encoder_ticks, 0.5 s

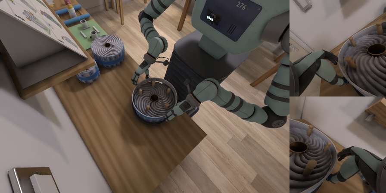R joints 18 37 -49 127 23 -92 102, 387 -112 846, 16 19 -97, 98 -11 14, 54, tips 13 6 104, 20 73 105, 6 73 105. L joints 15 36 -45 127 23 -91 97, 386 119 844, 15 -19 -97, -99 -10 -14, 52, tips 12 -7 105, 20 -72 105, 5 -72 105. Torso joints 285. Base. Camera 651 187 1424, -34 -33 -88, -78 63 6
2251,2471,1493,3495,2309,996,3214,54,13,6,104,20,73,105,6,73,105,2214,2457,1534,3497,2305,1016,3152,52,12,-7,105,20,-72,105,5,-72,105,285,0,0,2048

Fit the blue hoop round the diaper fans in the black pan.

2238,2471,1442,3408,2206,1111,3223,54,15,5,104,21,72,105,6,73,105,2207,2462,1480,3413,2212,1128,3168,52,12,-7,105,20,-71,105,5,-72,105,284,0,0,2048
